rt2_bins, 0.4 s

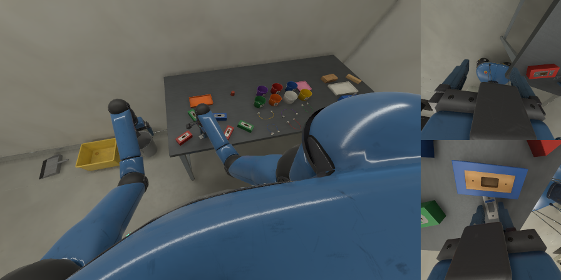R 544 -179 17, 0 0 -100, -99 -15 0, 33. L 605 159 124, 0 0 -100, 0 -100 0, 94. Camera 91 -26 788, 45 -19 -87, -40 -92 0

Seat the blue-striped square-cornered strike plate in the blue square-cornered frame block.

0 128 128 122 128 128 128 166 128 128 128 128 128 128 0
